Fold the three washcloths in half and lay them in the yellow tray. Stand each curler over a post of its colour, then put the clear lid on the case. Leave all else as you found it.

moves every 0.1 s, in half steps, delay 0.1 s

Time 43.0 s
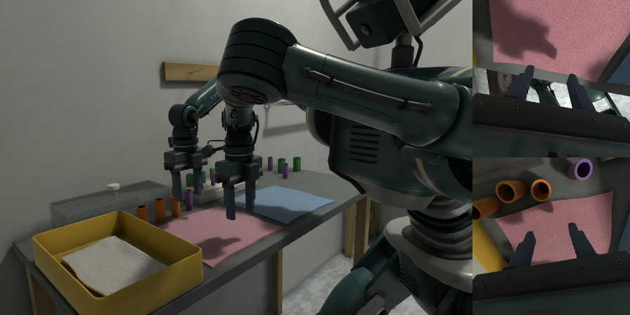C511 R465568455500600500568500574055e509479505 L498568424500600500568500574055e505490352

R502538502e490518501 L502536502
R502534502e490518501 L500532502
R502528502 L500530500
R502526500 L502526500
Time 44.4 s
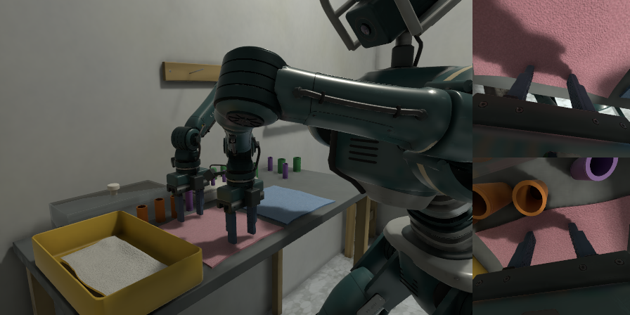C511 R465581455500600500569500573055e505484504 L499581424500600500568500573055e503497355

R500506500 L500506500
R500508502 L500506502
R500508502 L500506502
R502506500 L500506500
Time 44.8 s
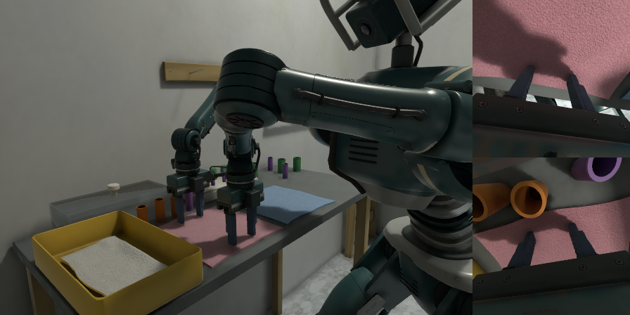C511 R465582456500600500569500573055e505485504 L499582424500600500568500573055e503497355

R502506500 L500506498
R500508500 L500506500
R500508500 L500506500
L500508500
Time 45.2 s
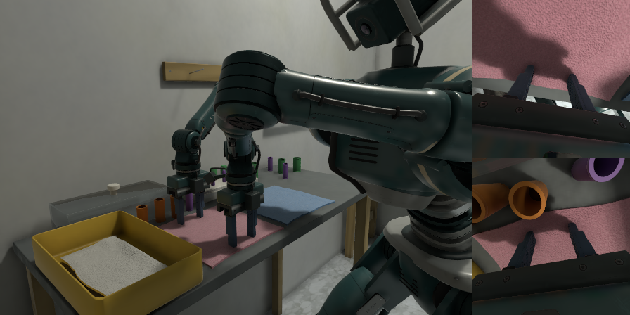C511 R465582455500600500569500573055e505485503 L499583424500600500568500573055e503498355

hold
L500506500
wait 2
R502506500500500500492 L500506500500502498493
hold
R502508500500500498490 L500504500500500500500
hold
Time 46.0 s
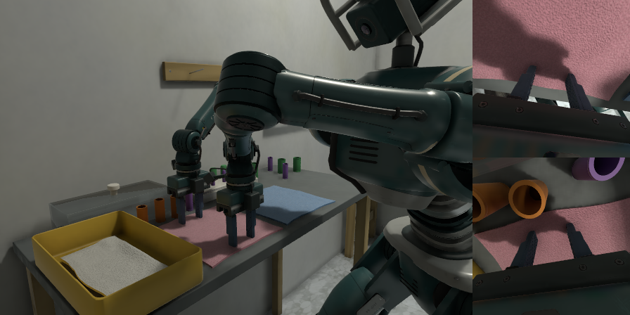C511 R465583455500600500569501573044e505485503 L498583424500600500569500573049e503498355

R502506502502500498503 L502506500500500500494
hold
hold
R500508502 L500506500500500498500
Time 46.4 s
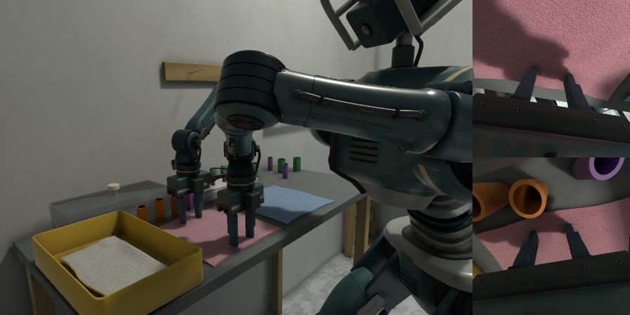C511 R465582455500600500569500573044e504485503 L498583424499600500568501573044e503498355

R500508502500500500493 L500506500500500498493
hold
hold
hold
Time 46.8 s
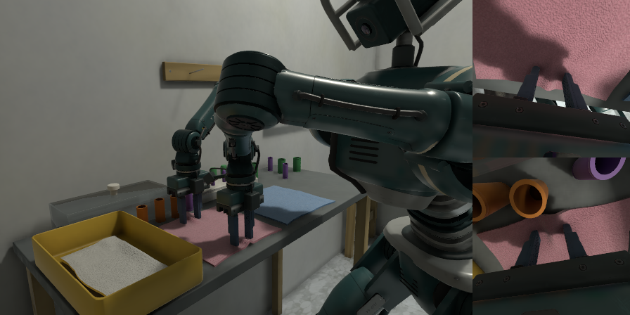C511 R465583455499600500569501573039e504485503 L498583424500600500568500573039e503498355

R502508502500500498494 L502506500500500500495
hold
hold
hold
R502508502500500498493 L502504500500500498492
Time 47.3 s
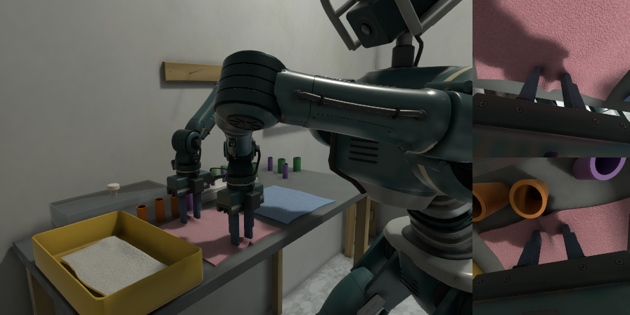C511 R465583455500600500569501573035e504485503 L498583424499600500568501573035e503498355

hold
L500506500
R500500500500500500500 L500500500500500500500
hold
